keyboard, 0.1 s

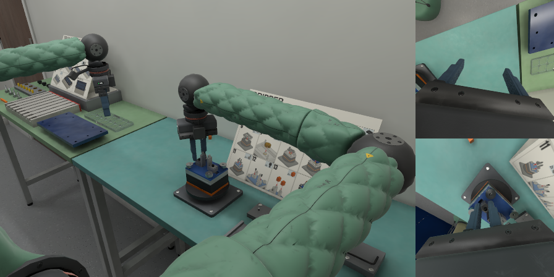R -53 508 870, 0 100 0, 98 0 20, 17. L -378 423 1087, 0 100 0, -29 0 96, 88. Camera 1487, -2 46 89, 100 5 0

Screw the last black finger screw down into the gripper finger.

R> z5
